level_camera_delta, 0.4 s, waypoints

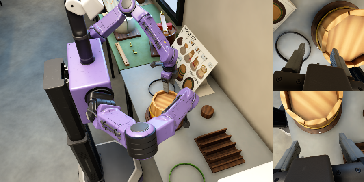R 151 901 678, -11 93 34, 96 0 29, 93. L 138 906 877, 6 100 -4, -55 0 -84, 61. Base. Camera 1084, -4 73 68, 100 5 0

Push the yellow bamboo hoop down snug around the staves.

R490504529 L464500500481561483529 B500500500
